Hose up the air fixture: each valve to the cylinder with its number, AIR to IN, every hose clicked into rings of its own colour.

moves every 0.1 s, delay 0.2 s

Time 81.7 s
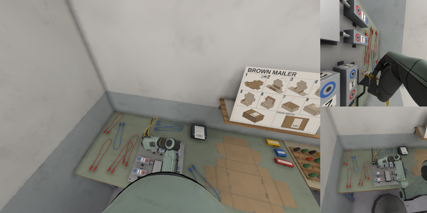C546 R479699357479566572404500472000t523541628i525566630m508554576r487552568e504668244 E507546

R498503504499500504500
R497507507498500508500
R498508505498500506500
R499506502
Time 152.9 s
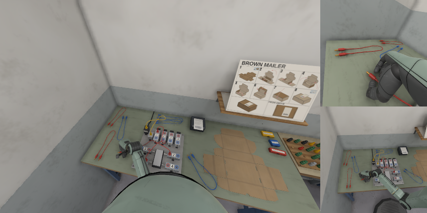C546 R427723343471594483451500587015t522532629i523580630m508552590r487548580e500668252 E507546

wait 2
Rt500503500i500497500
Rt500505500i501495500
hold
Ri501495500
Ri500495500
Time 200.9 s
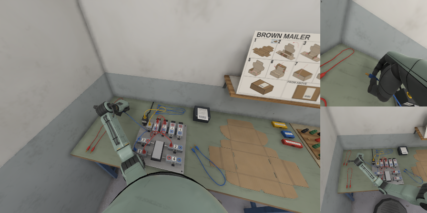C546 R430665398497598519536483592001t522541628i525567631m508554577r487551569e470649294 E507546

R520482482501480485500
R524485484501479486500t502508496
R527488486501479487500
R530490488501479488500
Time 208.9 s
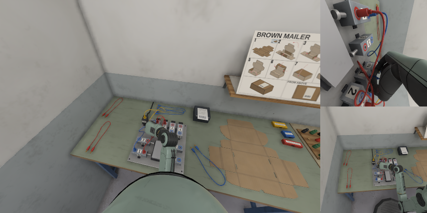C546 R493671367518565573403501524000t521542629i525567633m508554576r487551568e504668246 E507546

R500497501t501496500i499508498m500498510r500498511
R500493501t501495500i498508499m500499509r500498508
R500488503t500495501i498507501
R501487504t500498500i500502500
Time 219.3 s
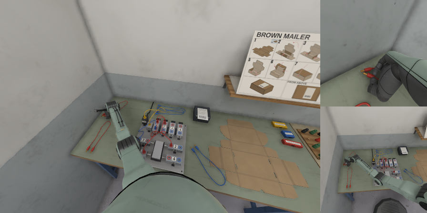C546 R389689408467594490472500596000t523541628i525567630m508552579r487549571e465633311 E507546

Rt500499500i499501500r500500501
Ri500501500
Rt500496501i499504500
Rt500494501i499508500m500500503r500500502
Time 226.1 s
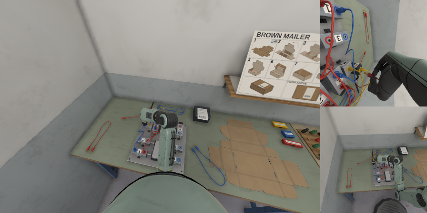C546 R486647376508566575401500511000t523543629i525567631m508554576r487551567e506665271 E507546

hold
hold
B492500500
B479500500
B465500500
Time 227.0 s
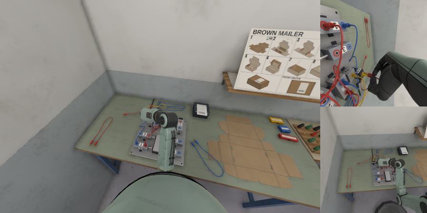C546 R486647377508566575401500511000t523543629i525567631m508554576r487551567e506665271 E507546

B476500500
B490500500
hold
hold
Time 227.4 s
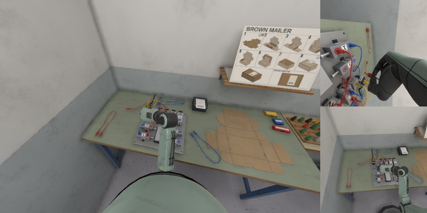C546 R486647377508565575401500511000t523543629i525567631m508554576r487551567e506665272 E507546

hold
hold
hold
hold
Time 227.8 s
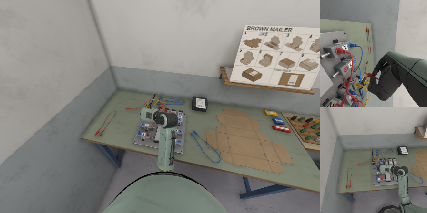C546 R485648376508566575401500511000t523543629i525567631m508554576r487551567e506665270 E507546

hold
hold
hold
hold
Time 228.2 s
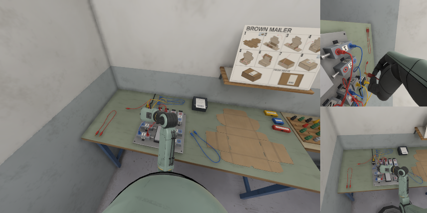C546 R485647377508566575401500511000t523543629i525567631m508554576r487551567e506665271 E507546

hold
R500499507496499499500
R500500511494498498500
R500513502499499499500
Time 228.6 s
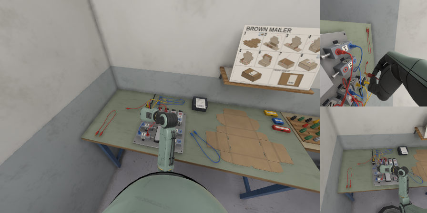C546 R486647377508566575401500511000t523543629i525567631m508554576r487551567e506665271 E507546

R499527491504501501500
R499531490504502501500
R499529495
R500525499501500500500
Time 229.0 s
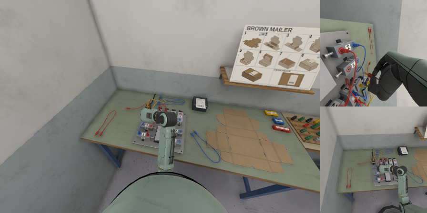C546 R485653377508567574401501510000t523543629i525567631m508554576r487551567e506665269 E507546

R500518500
R500509499
hold
hold
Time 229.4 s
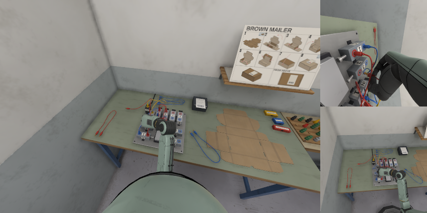C546 R485664376509565575401500511000t523543629i525567631m508554576r487551567e505667260 E507546

hold
R501504505500500503500
R501507508500500505500
R501508506
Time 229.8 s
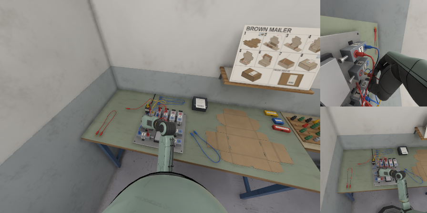C546 R485665376508565575401500511000t523543629i525567631m508554576r487551567e505667260 E507546

R500507502
R500505500
R500504500
R499504501
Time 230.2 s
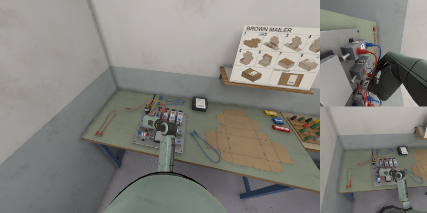C546 R485667379506566575401496511000t523543629i525567631m508554576r487551567e505667260 E507546

R499503501
R500503500
R500503498
R500503496
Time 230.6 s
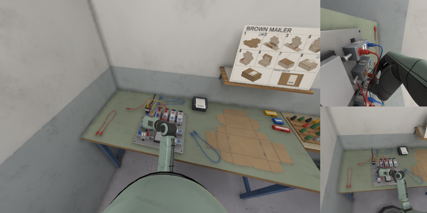C546 R485669379506566575401496511000t523544629i525567631m508554576r487551567e505667259 E507546

R500504493500500500500
R500504491
R500504490
R499503491i506474482r499501500
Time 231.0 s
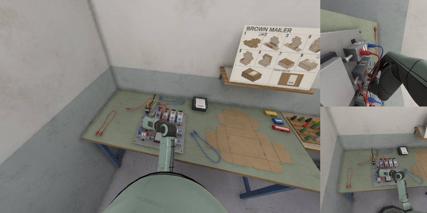C546 R485669378506565576401496511000t522544629i525567631m508554576r487551567e505667258 E507546

R499502493
hold
hold
hold
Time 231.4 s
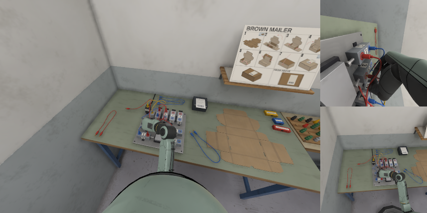C546 R485670375506565576401496511000t521544629i524567632m508554576r486552567e505668255 E507546

R500500496
R500499495t504526484
R500500495
R501501495
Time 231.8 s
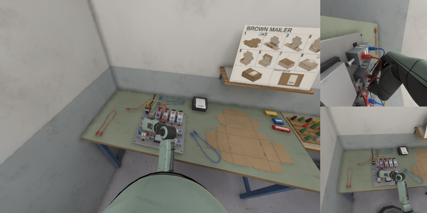C546 R485670375506565576401496511000t521543629i524567633m508554576r486552567e505668254 E507546

R501502496t505526483i506473480
R500504497
R500505497
R501505497
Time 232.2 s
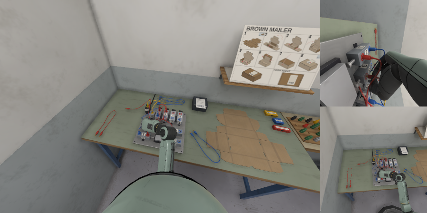C546 R485670374506565576401495511000t521544630i524568633m508554576r486552567e505668254 E507546

hold
hold
hold
hold
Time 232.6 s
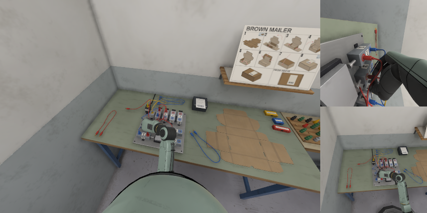C546 R485671374505565576401495511000t520544630i524568633m508554576r486552567e505668254 E507546

hold
R501501499
R500500500500500500500t505520487i505478484m500499502r501499502
R500499500t503506495i501493493m500498508r501499506
R500498500t503496499i500505497m499500509r501497511
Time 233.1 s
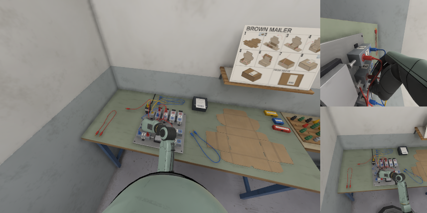C546 R485671374505565576401495511000t520544630i524568633m508554576r486552567e505668254 E507546

R501494501t502494500i499507498m500499505
R501490502t501494500i499508499m500500503r500499506
R500489504i499506500m500500503
R500490504t500499500i500501500
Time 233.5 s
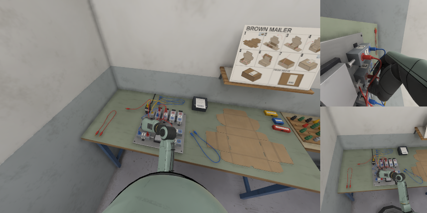C546 R484670374505565576401495511000t522542629i524570630m508553584r487549576e505668254 E507546

R500494502m500500503
hold
Ri500499500m500500502
hold
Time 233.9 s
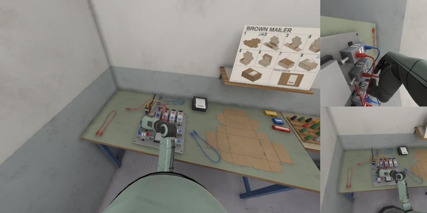C546 R485666376505565576401495511008t522537629i524576630m508553587r487549580e505667258 E507546

Rt500501500
R500501501t500504500i501496501
hold
R500501500t500503500i501495500
R500502500t500503500i500494500
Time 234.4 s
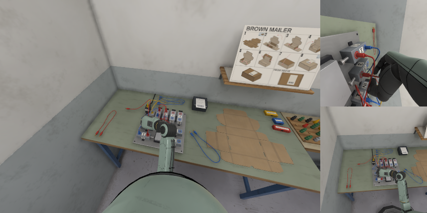C546 R485666376505565576401495511004t522540629i524573631m508552590r487549580e505667258 E507546

Ri500495500
R500501500t500503500i500495500
R500501500t500504499i501494499
R500502499t500504500
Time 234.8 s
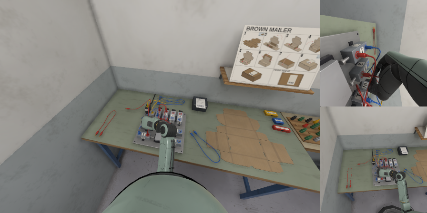C546 R485666376505565576401495511000t522543629i525567631m508553590r487549580e505667258 E507546

R501504500t500504500i501495499
R501507500t500505500i500499500
R500509500t501504497i501495497m500500499
R500511500i501494497m500500498r500500498
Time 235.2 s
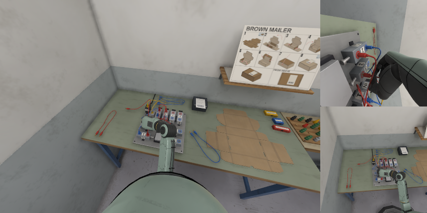C546 R485667376505565576401495511000t522546629i525564632m508553590r487549580e505668257 E507546

R500512501t502504498i501493497m500500497r500500497
R501511501t502505498i501493497m500500497
R501510500t502506498m500500497r500500498
R501510501i501492497r500500498
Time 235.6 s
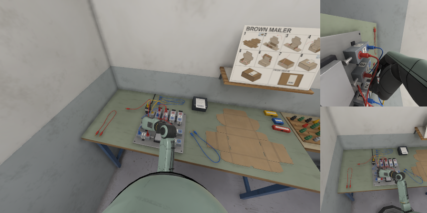C546 R485669377505565576401495511000t521546628i525564631m508553587r487549577e505668257 E507546

Rt503507497i502492496m500500498
Ri502491496
hold
R501506500499500500500t502502499i500497498m500500501r500500501
R501501500t502493501i499508499m500500504r500500503
R500500501500500500500t502487502i498515500m500500505r500500504
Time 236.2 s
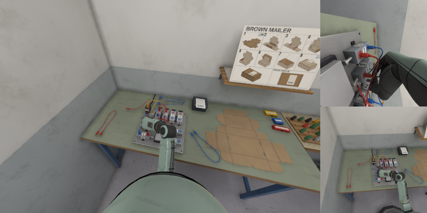C546 R485669377505564576401495511000t521546627i526564631m508553584r487549575e505668257 E507546

R500499501t502486502i498516500m500500503
R500497500t500491500i498509500m500500502r500500502
R500494499t499497500
R500489496
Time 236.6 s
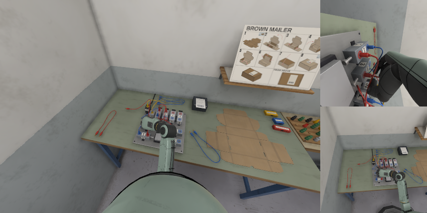C546 R485668376505565576401495511008t523537629i524575630m508553588r487549579e505668256 E507546

R499482493
R498473488
R496468487498502501500
R488473502493507503500
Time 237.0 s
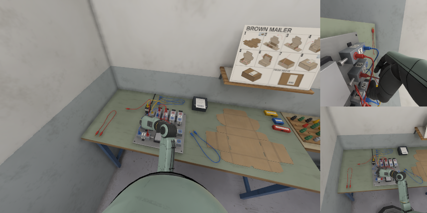C546 R484663375505565576401495511016t522532629i523581630m508553590r487549580e505667257 E507546

R479480521489511505500
R474487532487515507500
R472491534487517508500
R471494531488518508500
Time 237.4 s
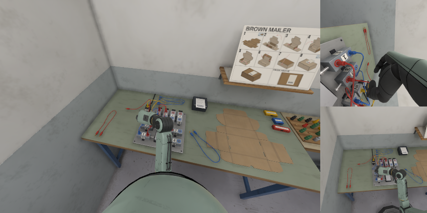C546 R481653374508570571402493519016t522532629i523581630m508553590r487549580e504666269 E507546

R471497528489519509500
R472501528490519509500
R474504529490518509500
R475507528490519509500
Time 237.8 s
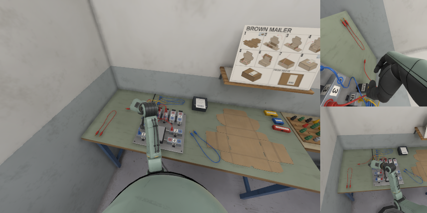C546 R469650387516584552412488546016t522532629i523581630m508553590r487549580e497659286 E507546

R476509527491519510500
R477511526491519510500
R477514526491519510500
R477516527492519510500
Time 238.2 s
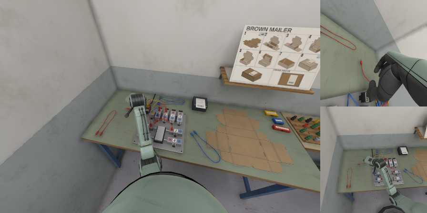C546 R456653400515594530434487574016t522532629i523581630m508553590r487549580e489653297 E507546

R476519527492519510500
R474521526492519510500
R474523525493519509500
R477522522494517508500
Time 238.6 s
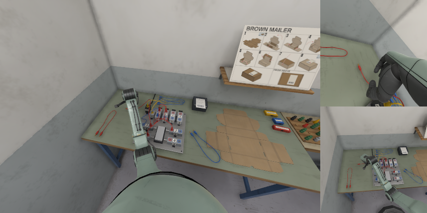C546 R445660411507599512461491592016t522532629i523581630m508553590r487549580e482645306 E507546

R480520518496514507500
R485516513497511505500
R490513508498508504500
R495507504
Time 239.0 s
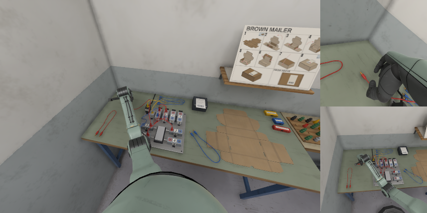C546 R434669421497600501487499599016t522532629i523581630m508553590r487549580e476635314 E507546

R499503501500501501500
hold
hold
hold
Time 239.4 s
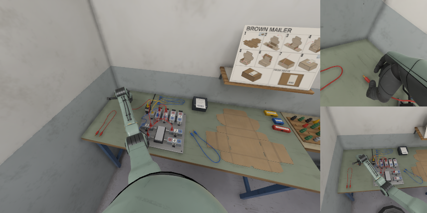C546 R431672423493600499494501600016t522532629i523581630m508553590r487549580e474633316 E507546

R501507502500501505500t500501499i500499500
R502514505500503510500t501502499i500498500r500500499
R504520506500504513500t501501500i500499500r499500500
R504522507500504515500t500502500i500498500m500500499
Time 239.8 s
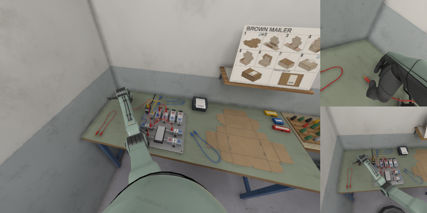C546 R430672423492600499494500600016t522532629i523581630m508553590r487549580e475633316 E507546

R503518505501503513500t500500501i500500501m499500500
R502513503501502510500
R501513501t500499500i500501500m500500501r501500500
R500513500500501502500
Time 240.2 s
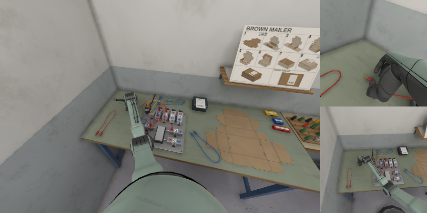C546 R431682426470596500500500600013t522534629i523579630m508553589r486549580e480637314 E507546

R500512500
R501509500
R501506500
R500503500
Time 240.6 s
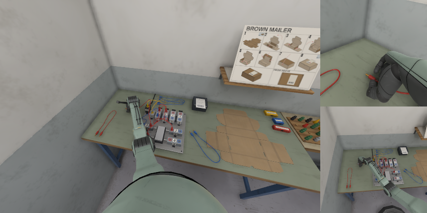C546 R431687426465594501502500600014t522533629i523580631m508552590r487549580e481638314 E507546

R500502500
hold
R500500500
hold
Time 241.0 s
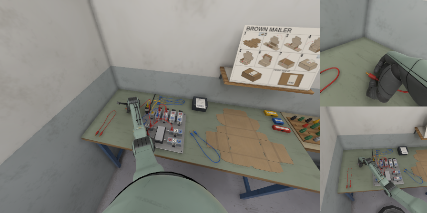C546 R431689426465594501502500600014t522533629i523580631m508553590r487549580e481638314 E507546

Rt500502500i500498500
Rt500505500i500495500
hold
Ri501495500
Ri501495500
Rt500501500i501495500
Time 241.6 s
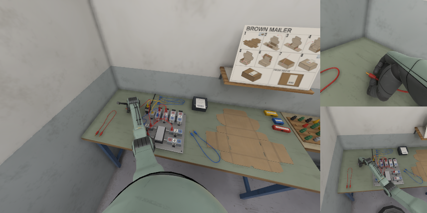C546 R431689426466594501502500600008t522537629i524576631m508553590r487549580e481638314 E507546

Rt500502500i500495500
Rt500503500i500495500
Rt500503500i500498500
Rt500501499i500498498m500500499
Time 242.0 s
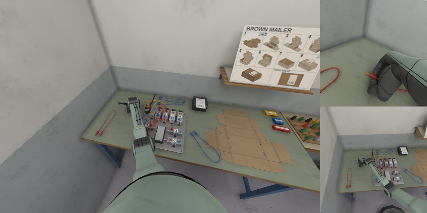C546 R431689426466594501502500600003t522539629i524570631m508553590r487549580e481638314 E507546

Rt500504498i501495497m500500496r500500497
Rt501506497i502493496r500500496
Rt501506497i501494497m500500496
Rt501508497i501493497m500500496r500500497
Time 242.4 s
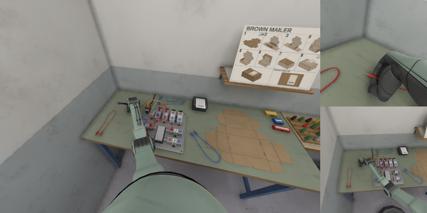C546 R431689426466594501502500600002t522540628i524568630m508553588r487549579e481638314 E507546

Rm500500496r500500497
Rm500500496r500500497
Rm500500496r500500497
R500498500m500500496r500501497
